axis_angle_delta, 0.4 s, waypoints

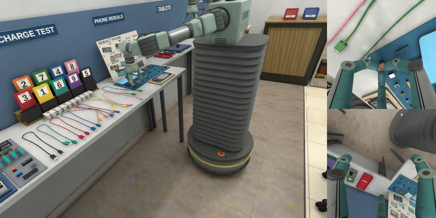R 380 -246 1082, 0 0 -100, 0 100 0, 142, tips 0 -82 147, 71 41 147, -71 41 147. L 492 413 826, 0 0 -100, 100 0 0, 15, tips 0 15 133, 13 -7 133, -14 -7 133. Base. Camera -298 1200 1310, 49 -68 -54, -84 -54 -8

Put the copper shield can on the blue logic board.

right position: 0.0 0.0 0.0
left position: -8.3 -10.4 0.6; rotation: -0.03 1.00 -0.02 3.1; gripper: 0.0; thumb: 0.0 -0.2 -0.1; index: -0.4 0.2 -0.3; middle: 0.4 0.2 -0.2
base: 0.0 0.0 0.0
